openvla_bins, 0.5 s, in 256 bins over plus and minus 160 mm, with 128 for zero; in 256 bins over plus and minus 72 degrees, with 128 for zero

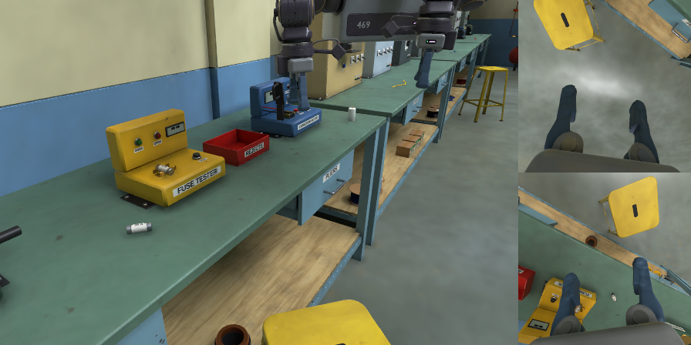R 84 -154 763, 6 92 38, 18 37 -91, 72. L 346 -200 751, -1 91 42, 34 -39 86, 72. Base. Camera 1342, -2 -91 -41

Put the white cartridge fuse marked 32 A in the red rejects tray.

129 164 144 128 128 128 255 129 164 144 128 128 128 255 128 128 128
